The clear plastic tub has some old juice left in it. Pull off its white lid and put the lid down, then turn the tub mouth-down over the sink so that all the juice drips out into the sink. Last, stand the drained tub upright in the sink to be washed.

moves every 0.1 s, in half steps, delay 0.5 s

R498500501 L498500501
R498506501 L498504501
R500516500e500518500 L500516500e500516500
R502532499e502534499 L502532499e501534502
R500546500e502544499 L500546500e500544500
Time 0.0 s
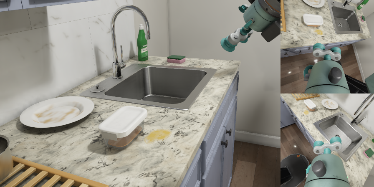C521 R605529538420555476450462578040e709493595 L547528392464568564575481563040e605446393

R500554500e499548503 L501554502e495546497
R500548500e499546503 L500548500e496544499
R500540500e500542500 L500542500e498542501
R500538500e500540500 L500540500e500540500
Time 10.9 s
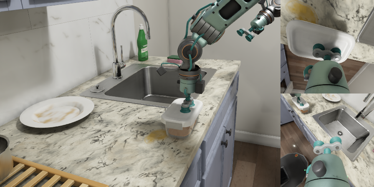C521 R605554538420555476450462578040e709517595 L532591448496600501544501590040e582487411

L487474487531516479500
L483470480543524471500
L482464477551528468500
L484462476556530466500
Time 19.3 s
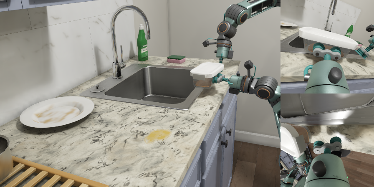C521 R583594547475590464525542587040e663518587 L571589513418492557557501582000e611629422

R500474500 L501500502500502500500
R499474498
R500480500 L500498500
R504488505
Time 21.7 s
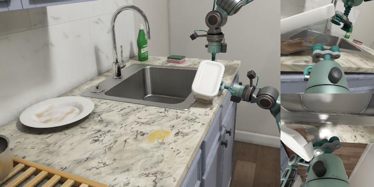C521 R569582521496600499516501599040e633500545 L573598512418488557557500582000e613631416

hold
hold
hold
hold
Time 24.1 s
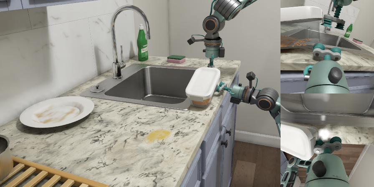C521 R566584517497600502515499599040e631501541 L573599512419489557558500582000e612631416

R501504502496500501500 L501500502500500500540
R503510503495500504500 L501500504
R504516507491500505500 L504502507
R505520509487500506500 L507502508
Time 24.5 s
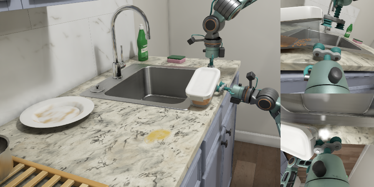C521 R566584517497600502515499599040e631501541 L573599512419489557558500582000e612631416

R505524509484500509500 L507504508
R507526508482500510500 L508504510
R507528508482500510500 L509502509
R507530508482500510500 L511500507
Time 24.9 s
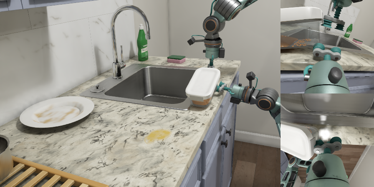C521 R567585518495600500515501599040e631502544 L573599513419489557558500582000e612631416

R504528507484500508500 L513500506
R504524505485500507500 L513500506
R503522503488500508500 L511500503
R503518503489500506500 L514500497
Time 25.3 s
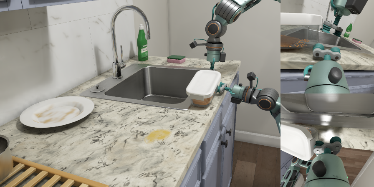C521 R568590520489599489515513598040e634506555 L575599514419488557558500582040e613631418

R504514507492500503500 L518496490
R508510510 L520492479e517508488
R510506518 L518490460500498500500e537518473
R512500523 L511488444500496500500e538518462
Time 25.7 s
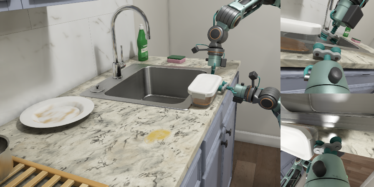C521 R569596521483596477513525596040e638513564 L577600516419489557558500582040e615631420

R514492523 L489490434499494498500e515510455
R513490519 L468494430499490498500e497504453
R506494513 L459496434499490498500e508506455
L464498442499492498500e516508461
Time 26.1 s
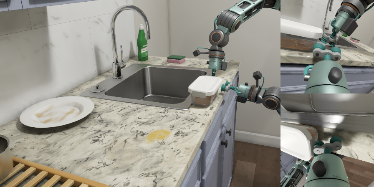C521 R570599523480594472513531594040e640516569 L581599514419489557558500582040e618632418

L474498454499492498500
R502498499 L480496466497494499500
L490498482
L496500495500498500500
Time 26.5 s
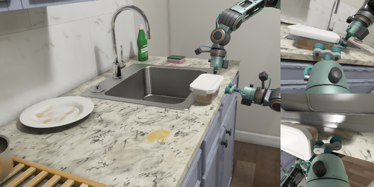C521 R572598527480594472513531594040e644516572 L579597500416490554554500584040e622635409

hold
hold
R501504502 L503500508
R501508502 L505502515500502500500
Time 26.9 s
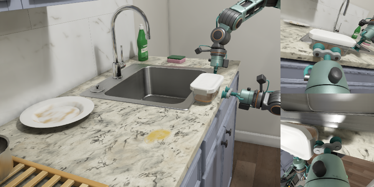C521 R573598528480594472513531594040e644515573 L572596490413492550550500587040e623636402

R501512502 L507504521
R501512502 L508504523500502500500
R501510502 L506502519
R501508502 L504502513
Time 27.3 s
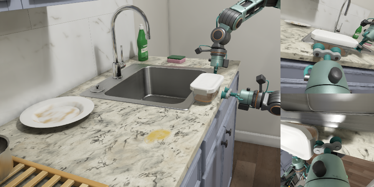C521 R573598528480594472513531594040e644515573 L572596489413492549549500587040e623636402

L503502508
hold
hold
hold
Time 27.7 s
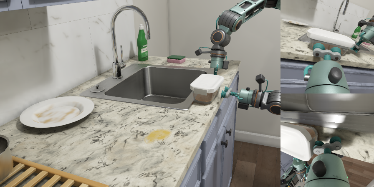C521 R573600528480594472513531594040e644517573 L573597493414492550550500587040e623636405

R506498513
R513496525
R517482532
R517466532502500499500
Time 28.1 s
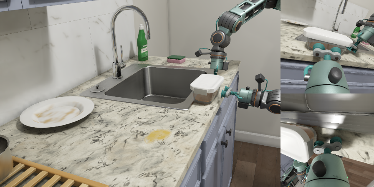C521 R573601529480594472513531594040e644517573 L574597495414492550550500587040e624636407

R510446518
R503432501504498499500
R495424491506498498500
R492430484505498496500
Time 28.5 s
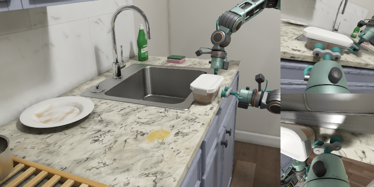C521 R574601531480594472513531594040e646517575 L574597495414492550550500587040e624636407

R484450465509498495500
R473472446515496493500
R468488435518496492500
R466496429518496492500
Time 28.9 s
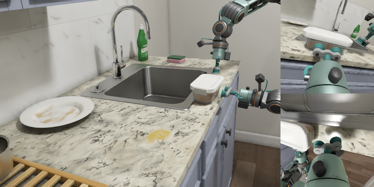C521 R576590536480594474512529595040e651510575 L574597495414492550550500587040e624636407

R468500429518496492500
R469502432518496492500
R471508438516496492500
R473516444515496493500
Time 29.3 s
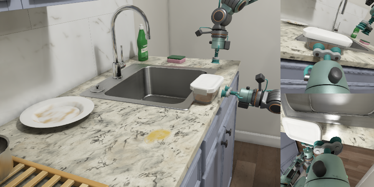C521 R573579529484597480511522597040e646502565 L574597495414492550550500587040e624636407

R480522458511498496500
R487522473508498497500
R494514487504498499500
hold
